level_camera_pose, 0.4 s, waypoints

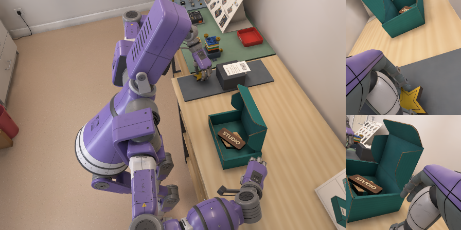R 172 928 481, -2 89 45, 53 -37 76, 52, tips 15 13 125, 21 80 125, 4 80 125, -12 81 122. L 47 990 1049, 0 100 0, -57 0 82, 33, tips 15 -10 124, 23 -57 126, 3 -58 127, -13 -50 122. Base. Camera 1898, -8 77 63, 100 10 0
R543732370498589545553463576052t500500500i500500500m500500500r500500500 L512747512500600500443500582033t500500500i500500500m500500500r500500500 B500500500

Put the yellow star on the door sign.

R543732370498589545553463576051t500501500i500499500 L512733511500600500443500582018t501477497i498512495m501509496
